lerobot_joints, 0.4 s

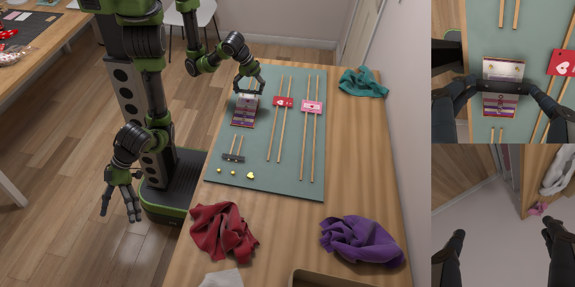R joints 78 5 135 -35 -111 -65, 119 -687 160, 16 -74 -65, 90 -16 41, 126, tips 0 -75 146, 12 74 147, -12 74 147. L joints -37 -1 138 -23 -102 -155, 387 43 93, 0 0 -100, 100 0 0, 86, tips 0 52 146, 12 -51 146, -12 -51 146. Torso joints 584. Base. Camera 540 -1069 985, -19 64 -74, 97 24 -4
{"right_j1.pos": 78.1, "right_j2.pos": 5.1, "right_j3.pos": 135.2, "right_j4.pos": -35.2, "right_j5.pos": -111.0, "right_j6.pos": -64.8, "right_grip.pos": 100, "right_thumb_x.pos": 0.0, "right_thumb_y.pos": -74.8, "right_thumb_z.pos": 145.6, "right_index_x.pos": 11.5, "right_index_y.pos": 73.6, "right_index_z.pos": 146.7, "right_middle_x.pos": -11.5, "right_middle_y.pos": 73.6, "right_middle_z.pos": 146.7, "left_j1.pos": -37.0, "left_j2.pos": -0.7, "left_j3.pos": 138.0, "left_j4.pos": -23.2, "left_j5.pos": -102.0, "left_j6.pos": -155.3, "left_grip.pos": 68, "left_thumb_x.pos": 0.0, "left_thumb_y.pos": 51.7, "left_thumb_z.pos": 145.6, "left_index_x.pos": 11.5, "left_index_y.pos": -50.8, "left_index_z.pos": 146.3, "left_middle_x.pos": -11.5, "left_middle_y.pos": -51.0, "left_middle_z.pos": 146.4, "t1.pos": 583.9, "forward.pos": 0.0, "left.pos": 0.0, "turn_left.pos": 0.0}

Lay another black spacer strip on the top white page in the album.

{"right_j1.pos": 78.1, "right_j2.pos": 5.1, "right_j3.pos": 135.2, "right_j4.pos": -35.3, "right_j5.pos": -111.0, "right_j6.pos": -64.8, "right_grip.pos": 100, "right_thumb_x.pos": 0.0, "right_thumb_y.pos": -74.8, "right_thumb_z.pos": 145.6, "right_index_x.pos": 11.5, "right_index_y.pos": 73.6, "right_index_z.pos": 146.8, "right_middle_x.pos": -11.5, "right_middle_y.pos": 73.6, "right_middle_z.pos": 146.8, "left_j1.pos": -35.5, "left_j2.pos": -3.0, "left_j3.pos": 137.8, "left_j4.pos": -22.5, "left_j5.pos": -99.5, "left_j6.pos": -155.0, "left_grip.pos": 56, "left_thumb_x.pos": 0.0, "left_thumb_y.pos": 43.0, "left_thumb_z.pos": 145.7, "left_index_x.pos": 11.5, "left_index_y.pos": -42.3, "left_index_z.pos": 146.5, "left_middle_x.pos": -11.5, "left_middle_y.pos": -43.1, "left_middle_z.pos": 146.7, "t1.pos": 583.9, "forward.pos": 0.0, "left.pos": 0.1, "turn_left.pos": 0.0}
